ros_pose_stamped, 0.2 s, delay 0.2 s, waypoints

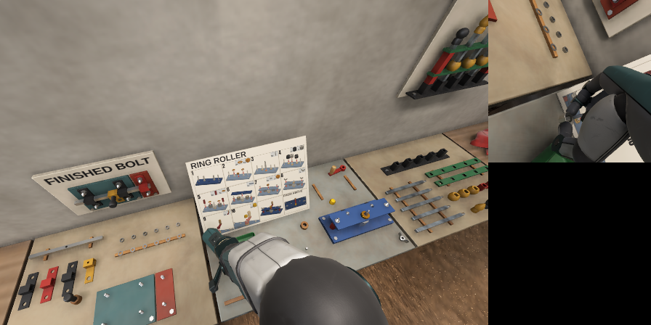R 1 523 37, 18 12 -98, -35 94 5, 4, tips 18 33 106, 19 59 109, 6 44 67. Base. Head 66 49. Camera -29 245 773, 27 60 -76, 91 -41 0
pose: {position: {x: 0.0010, y: 0.5231, z: 0.0372}, orientation: {x: -0.174, y: 0.979, z: 0.043, w: 0.098}}
gripper: {position: 0.0039}
thumb: {thumb_x: 0.0183, thumb_y: 0.0325, thumb_z: 0.1063}
index: {index_x: 0.0186, index_y: 0.0591, index_z: 0.1085}
middle: {middle_x: 0.0065, middle_y: 0.0438, middle_z: 0.0673}
base: {forward: 0.0000, left: 0.0000, turn_left: 0.000}
head: {pan: 1.150, tilt: 0.856}

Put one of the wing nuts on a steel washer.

pose: {position: {x: 0.0913, y: 0.5046, z: 0.0672}, orientation: {x: -0.086, y: 0.991, z: 0.035, w: 0.100}}
gripper: {position: 0.0000}
thumb: {thumb_x: 0.0181, thumb_y: 0.0357, thumb_z: 0.1041}
index: {index_x: 0.0195, index_y: 0.0528, index_z: 0.1057}
middle: {middle_x: 0.0065, middle_y: 0.0448, middle_z: 0.0636}
base: {forward: 0.0000, left: 0.0000, turn_left: -0.001}
head: {pan: 1.148, tilt: 0.856}
